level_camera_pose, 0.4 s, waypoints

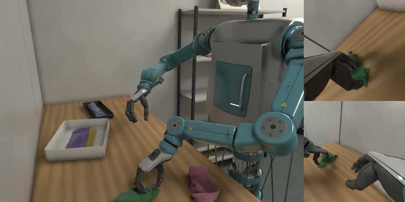R -57 359 946, 20 86 -46, -84 -9 -53, 36, tips 15 21 124, 21 72 125, 4 72 125. L -14 502 678, 0 100 0, 91 0 42, 41, tips 15 -19 124, 21 -75 125, 4 -75 125. Base. Camera 532, -1 29 96, 100 2 0
R486590487520586454416491447036t500500500i500500500m500500500 L497626420500600500591500542041t500500500i500500500m500500500 B500500500

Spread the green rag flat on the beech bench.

Ri500499500m500499500 L497630420500600500590500544036t500498500i500502500m500501500
